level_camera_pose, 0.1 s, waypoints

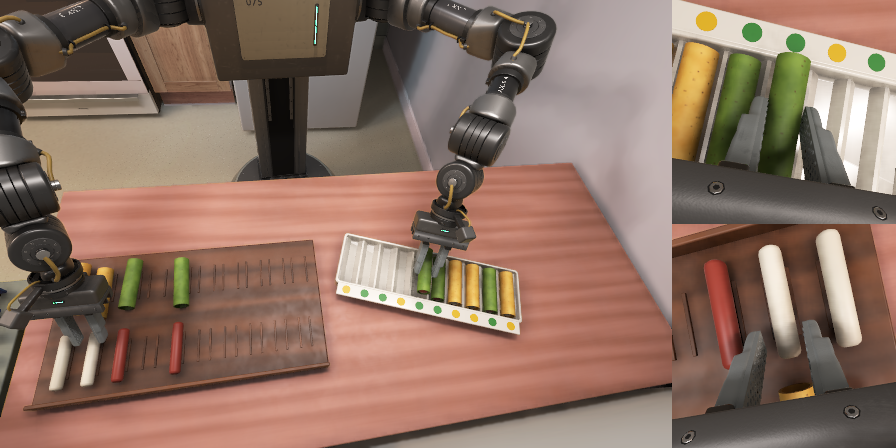R -382 680 123, 7 87 -49, -99 0 -14, 31. L 266 666 274, -11 82 -56, -98 0 20, 27. Base. Camera 725, 9 87 49, 99 -10 0
R404670281507587451401500486031 L566667319489582444402500520027 B500500500

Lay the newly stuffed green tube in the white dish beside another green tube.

R404673281 L566672318488582444402499520024
